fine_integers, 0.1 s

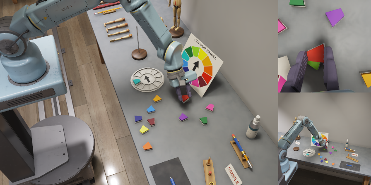R 608 -279 706, 5 -52 -85, -100 -9 -1, 29. Camera 271 -939 1576, 16 64 -75, 95 -32 -7
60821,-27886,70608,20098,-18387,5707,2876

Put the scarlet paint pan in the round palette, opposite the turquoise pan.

60735,-25917,71418,21877,-16937,6044,2391
